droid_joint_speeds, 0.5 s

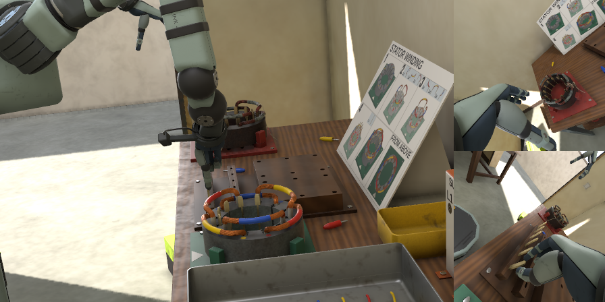R joints 125 23 -25 121 -44 -10 -100, 358 -255 89, -2 0 -100, 31 95 -1, 8, tips 12 25 104, 13 54 106, 5 37 62, -8 34 55. L joints 169 -12 -20 139 -23 4 -7, 424 234 298, 1 0 -100, -100 0 -1, 81, tips 13 10 103, 18 -89 104, 3 -89 105, -11 -90 102. Torso joints 782. Base. Camera -48 -1507 574, 32 89 -31, 92 -37 -10

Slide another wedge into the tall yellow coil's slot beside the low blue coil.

[-0.03, 0.01, 0.01, -0.02, 0.00, 0.01, 0.00, 0.92, 0.000, 0.003, 0.000, 0.000, -0.006, 0.000, 0.000, 0.000, 0.000, 0.000, 0.000, 0.000, 0.00, 0.00, 0.00, 0.00, 0.00, 0.00, 0.00, 0.00, 0.000, 0.000, 0.000, 0.000, 0.000, 0.000, 0.000, 0.000, 0.000, 0.000, 0.000, 0.000, 0.000, 0.000, 0.000, 0.000]
